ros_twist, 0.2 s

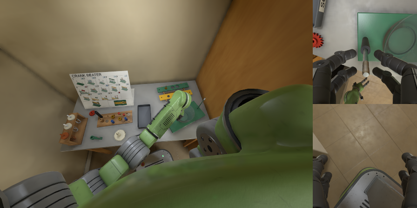R -171 -260 565, -40 -25 -88, -64 76 8, 126, tips 18 -74 147, 18 74 147, -18 74 147, -18 -74 147. L 306 -226 988, 1 0 -100, 13 -99 0, 30, tips 19 23 146, 18 -23 146, -18 -23 147, -18 23 147. Base. Head -20 60. Camera 93 -25 1661, 47 -17 -87, -34 -94 0

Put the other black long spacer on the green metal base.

right_twist: {linear: {x: 0.000, y: 0.000, z: 0.000}, angular: {x: 0.00, y: 0.00, z: 0.00}}
right_gripper: {position: 0.126}
right_thumb: {thumb_x: 0.000, thumb_y: 0.000, thumb_z: 0.000}
right_index: {index_x: 0.000, index_y: 0.000, index_z: 0.000}
right_middle: {middle_x: 0.000, middle_y: 0.000, middle_z: 0.000}
right_ring: {ring_x: 0.000, ring_y: 0.000, ring_z: 0.000}
left_twist: {linear: {x: 0.003, y: 0.008, z: 0.210}, angular: {x: 0.00, y: 0.00, z: 0.00}}
left_gripper: {position: 0.030}
left_thumb: {thumb_x: 0.000, thumb_y: 0.000, thumb_z: 0.000}
left_index: {index_x: 0.000, index_y: 0.000, index_z: 0.000}
left_middle: {middle_x: 0.000, middle_y: 0.000, middle_z: 0.000}
left_ring: {ring_x: 0.000, ring_y: 0.000, ring_z: 0.000}
cmd_vel: {linear: {x: 0.000, y: 0.000}, angular: {z: 0.00}}
head: {pan: 0.00, tilt: 0.00}
